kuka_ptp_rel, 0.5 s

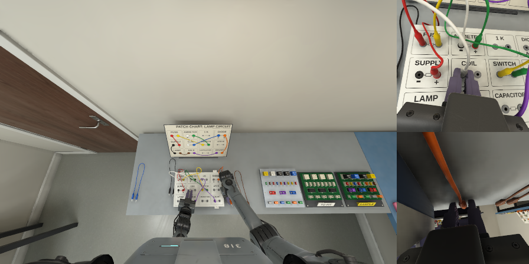R joints -9 3 -21 59 9 -99 -7, 105 -216 18, -72 -24 -66, 32 -95 0, 20. L joints -37 7 -43 81 35 0 6, 160 56 67, 70 -12 -70, -16 -99 0, 10. Torso joints 729. Base. Head 0 69. Camera 216 0 1017, 36 0 -93, 0 -100 0

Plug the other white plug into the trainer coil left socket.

R: PTP_REL {A1 -0.12, A2 0.02, A3 -0.03, A4 0.20, A5 0.04, A6 -0.19, A7 0.03}
R: GRIP(20.3)
L: PTP_REL {A1 0.13, A2 -0.23, A3 0.15, A4 -0.38, A5 -0.07, A6 0.10, A7 0.06}
L: GRIP(0.1)
